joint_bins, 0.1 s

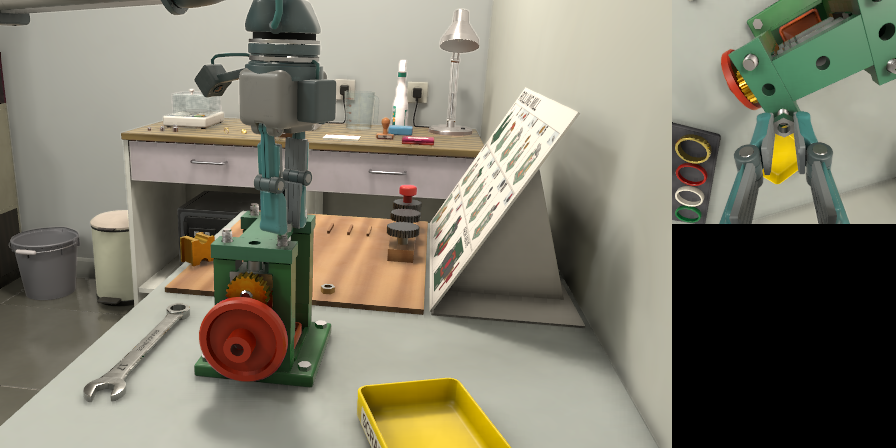R joints 0 95 149 149 0 -95 -155, 805 -2 176, 0 0 -100, 42 91 0, 16. Torso joints 653. Base. Camera 931 -569 336, -13 95 -28, 99 14 3

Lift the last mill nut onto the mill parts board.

126 130 129 129 128 126 149 1 128 128 128 128
